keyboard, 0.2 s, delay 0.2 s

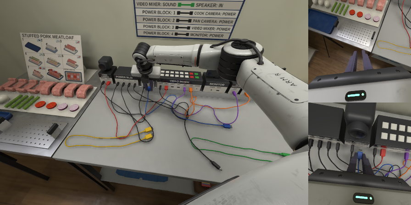R -28 429 547, 5 92 39, 99 0 -14, 19. L -475 336 141, -18 87 47, 93 0 36, 20. Base. Head -22 45. Camera 502, 0 71 71, 100 0 0

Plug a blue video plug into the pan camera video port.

R> f1 w3 x19
